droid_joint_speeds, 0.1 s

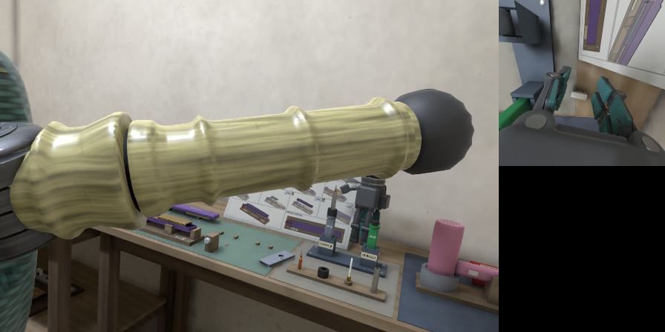R joints 110 49 59 75 -73 -80 -61, 870 -462 53, -1 0 -100, 99 -15 -1, 48. Torso joints 491. Base. Camera -101 -634 368, 85 50 -16, 52 -85 10

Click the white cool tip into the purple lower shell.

[-0.02, -0.02, -0.01, -0.02, 0.00, 0.03, -0.01, 0.57, 0.000, 0.000, 0.000, 0.00]
